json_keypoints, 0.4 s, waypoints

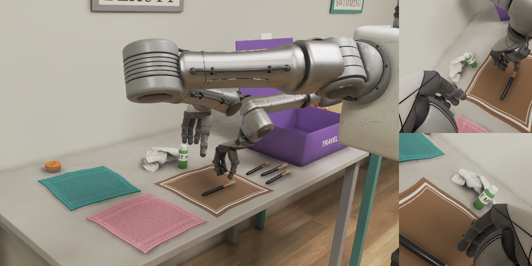R 572 -13 56, 0 0 -100, 100 0 0, 27, tips 15 29 134, 25 72 135, 6 73 135, -12 73 131. L 482 219 232, -5 2 -100, -87 48 5, 104, tips 9 10 133, 25 -112 135, 7 -113 135, -11 -113 131. Base. Camera -357 1099 667, 66 -69 -31, -71 -71 7
{"right": {"points": [571.9, -13.3, 176.0, 548.3, -13.5, 56.0, 595.5, -13.3, 56.0], "thumb": [15.1, 29.3, 133.6], "index": [24.7, 72.3, 135.2], "middle": [6.3, 73.0, 135.2], "ring": [-11.7, 73.0, 131.3]}, "left": {"points": [487.9, 216.3, 351.9, 428.0, 248.5, 235.3, 536.3, 189.0, 228.9], "thumb": [8.8, 9.9, 133.1], "index": [24.9, -112.5, 134.8], "middle": [6.5, -112.5, 135.3], "ring": [-11.3, -113.3, 131.3]}, "base": [0.0, 0.0, 0.000]}

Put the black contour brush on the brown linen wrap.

{"right": {"points": [591.6, -163.9, 185.7, 568.4, -165.8, 65.6, 615.6, -162.4, 65.8], "thumb": [14.8, 29.6, 133.7], "middle": [6.2, 73.1, 135.1], "ring": [-11.7, 72.3, 131.3]}, "left": {"points": [487.9, 215.2, 352.2, 428.0, 247.7, 235.6, 536.2, 188.2, 229.1]}, "base": [0.0, 0.1, 0.000]}
